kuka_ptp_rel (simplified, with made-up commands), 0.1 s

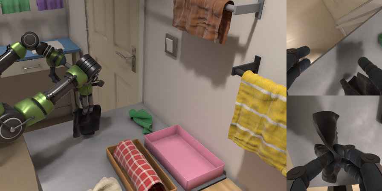R joints -17 20 91 38 -95 116, 555 -3 151, 0 0 -100, 0 -100 0, 0, tips 0 -7 145, 12 5 146, -12 5 147. L joints 8 -2 122 32 -73 132, 548 223 203, 34 0 -94, 72 -64 27, 80, tips 0 49 145, 12 -48 147, -12 -47 147. Torso joints 687. Base. Camera 223 -1034 796, 45 76 -47, 86 -50 2

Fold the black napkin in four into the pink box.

R: PTP_REL {A1 0.00, A2 0.14, A3 0.22, A4 0.03, A5 -0.28, A6 0.22}
L: GRIP(80.2)
